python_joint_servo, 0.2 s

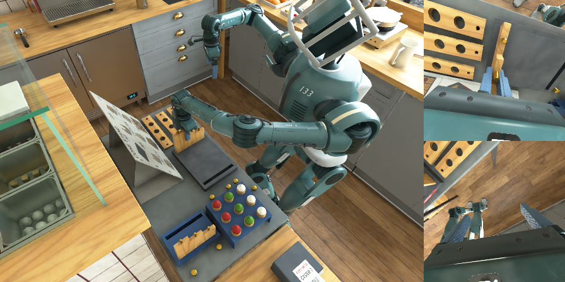R joints 115 86 -99 123 -80 103 -142, 332 -374 216, 1 0 -100, 0 -100 0, 110. L joints 92 -13 -104 50 101 -80 -95, 509 -106 90, 0 0 -100, -40 92 0, 12. Torso joints 414. Base. Camera 574 653 966, -14 -62 -77, -97 24 -1
right.servo_j([2.009, 1.503, -1.723, 2.142, -1.393, 1.791, -2.485])
right.gripper.move(0.110)
left.servo_j([1.608, -0.218, -1.821, 0.866, 1.768, -1.398, -1.663])
left.gripper.move(0.012)
torso.move(0.414)
base.move(0.000, 0.000, 0.000)

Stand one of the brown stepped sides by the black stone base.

left.servo_j([1.608, -0.219, -1.826, 0.875, 1.763, -1.393, -1.655])
left.gripper.move(0.000)
